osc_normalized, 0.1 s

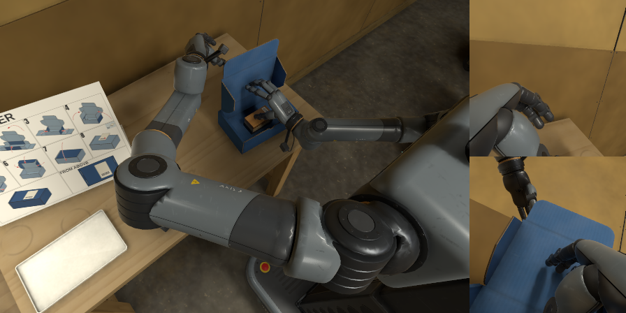R 552 -66 910, 83 23 -51, 54 -9 84, 95, tips 17 -8 123, 29 103 124, 6 104 124, -18 104 121. L 675 1 1063, 6 -71 -70, -98 8 -16, 49, tips 17 -13 123, 26 -79 125, 6 -79 125, -16 -80 121. Base. Camera 130 406 1694, 34 -33 -88, -62 -78 5

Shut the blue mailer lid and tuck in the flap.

[0.000, 0.000, 0.000, 0.000, 0.000, 0.000, -1.00, 0.000, 0.000, 0.000, 0.000, 0.000, 0.000, 0.000, 0.000, 0.000, 0.000, 0.000, 0.000, -0.026, -0.138, 0.042, 0.030, -0.006, 0.008, -0.03, 0.000, 0.000, 0.000, 0.000, 0.000, 0.000, 0.000, 0.000, 0.000, 0.000, 0.000, 0.000, 0.000, 0.000, 0.000]
